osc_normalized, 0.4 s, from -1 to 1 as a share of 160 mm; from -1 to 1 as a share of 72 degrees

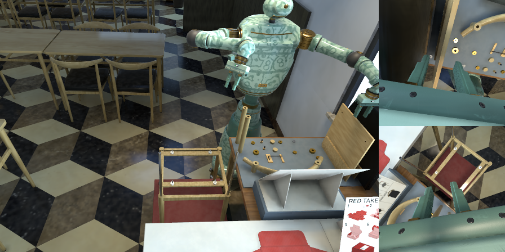R 474 -306 1268, 39 -31 -87, -63 -77 0, 33. L 536 424 1134, 1 0 -100, -1 -100 0, 45. Base. Camera 1617 -620 1976, -76 8 -65, 6 100 5

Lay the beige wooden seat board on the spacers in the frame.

[0.000, 0.000, 0.000, 0.000, 0.000, 0.000, 0.41, -0.003, -0.011, -0.322, 0.000, 0.001, 0.007, 0.18, 0.000, 0.000, 0.000]
